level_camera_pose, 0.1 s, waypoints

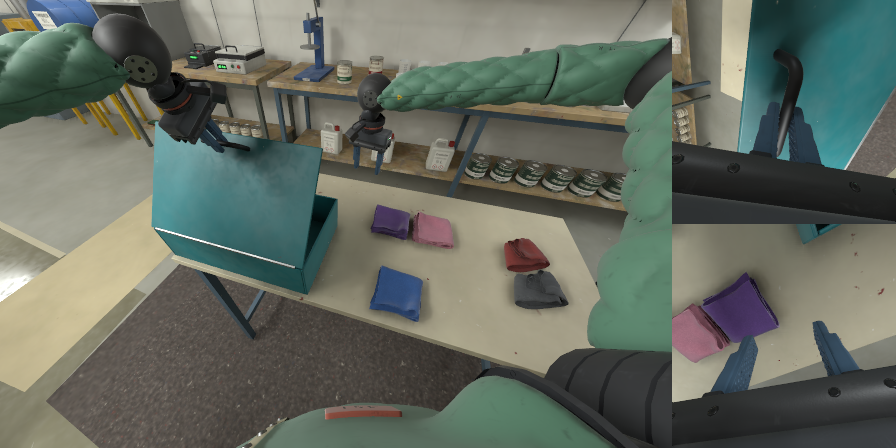R 97 406 635, 0 100 0, -87 0 50, 60. L -268 264 508, 13 90 42, -28 44 -86, 12. Base. Head -12 46. Camera 629, 0 72 69, 100 0 0
R524602409500600500413500550060 L433566377513590542472544414012 B500500500 E500500

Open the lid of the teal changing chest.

R524602409500600500413500549060 L433565375513590541473543414008 E504501
